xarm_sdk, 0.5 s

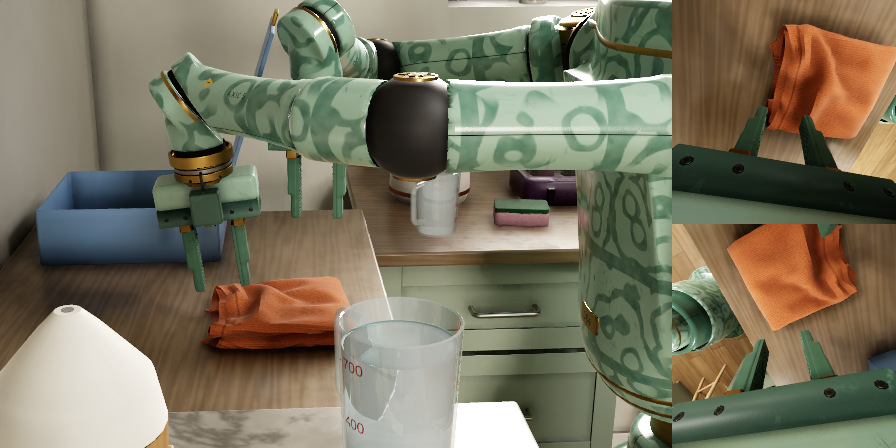R 480 -80 124, 1 5 -100, 99 -17 0, 40. L 593 17 74, -11 -4 -99, -99 0 11, 40. Base. Camera 523 1036 460, -6 -95 -31, -100 6 0
right.set_servo_cartesian([479.9, -79.8, 123.8, -179.9, -3.2, 80.3])
right.set_gripper_position(306)
left.set_servo_cartesian([592.6, 16.6, 73.5, 173.5, -2.0, -89.9])
left.set_gripper_position(305)
base.move(0.0, 0.0, 0.0)

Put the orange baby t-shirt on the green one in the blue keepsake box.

right.set_servo_cartesian([406.4, -91.9, 144.0, -179.9, -1.0, 70.4])
left.set_servo_cartesian([590.9, -4.4, 71.1, 175.0, -1.0, -90.0])
